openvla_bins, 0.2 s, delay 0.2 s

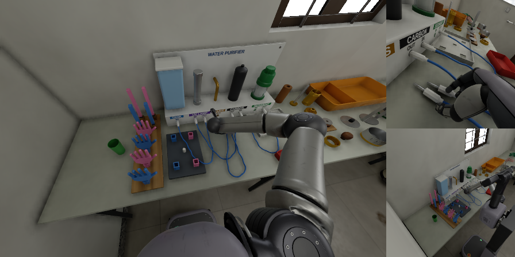R 191 5 734, 0 17 98, 100 0 0, 13, tips 13 21 104, 13 57 105, 6 36 63, -8 34 56. Base. Head -11 53. Camera 624, 0 -60 -80

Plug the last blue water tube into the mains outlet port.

128 129 133 128 128 128 43 128 128 128 128 128 128 128 128 128 128 128 128 128 128 128 128 128
